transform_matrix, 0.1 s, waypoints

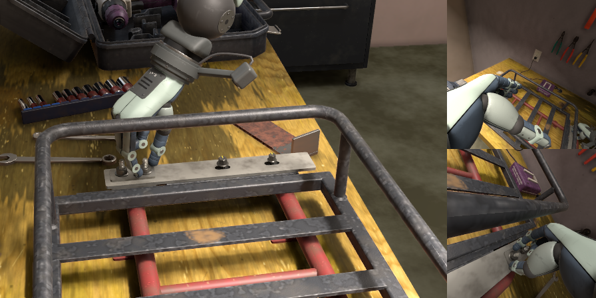R 670 -196 987, 0 0 -100, 100 3 0, 7, tips 7 26 105, 19 54 106, 6 37 59, -8 34 53. L 516 159 1351, 33 -78 -53, -86 -48 17, 81, tips 13 10 103, 18 -89 104, 3 -89 105, -11 -90 102. Camera 1046 505 1470, -50 -71 -50, -83 56 2
right matrix: -0.028 1.000 0.000 0.670 1.000 0.028 -0.003 -0.196 -0.003 0.000 -1.000 0.987; gripper: 0.007; thumb: 0.007 0.026 0.105; index: 0.019 0.054 0.106; middle: 0.006 0.037 0.059; ring: -0.008 0.034 0.053
left matrix: 0.383 -0.863 0.329 0.516 -0.398 -0.476 -0.784 0.159 0.833 0.169 -0.526 1.351; gripper: 0.081; thumb: 0.013 0.010 0.103; index: 0.018 -0.089 0.104; middle: 0.003 -0.089 0.105; ring: -0.011 -0.090 0.102

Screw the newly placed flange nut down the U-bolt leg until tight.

right matrix: -0.023 1.000 0.002 0.670 1.000 0.023 -0.002 -0.195 -0.002 0.002 -1.000 0.987; gripper: 0.000; thumb: 0.002 0.032 0.104; index: 0.023 0.048 0.105; ring: -0.008 0.034 0.052
left matrix: 0.382 -0.863 0.329 0.517 -0.399 -0.476 -0.784 0.159 0.833 0.168 -0.526 1.351
